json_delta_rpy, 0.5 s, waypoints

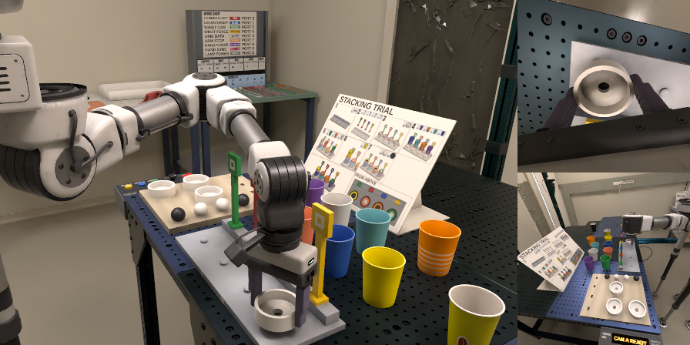R 527 -195 47, 0 0 -100, -42 91 0, 75. Base. Camera 214 -676 492, 47 81 -35, 87 -49 1

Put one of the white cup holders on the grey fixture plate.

{"arm": {"position": {"x": 0.8, "y": -0.4, "z": -11.8}, "grip": 0.62}, "base": {"forward": -0.1, "left": 0.2, "turn_left": 0.0}}
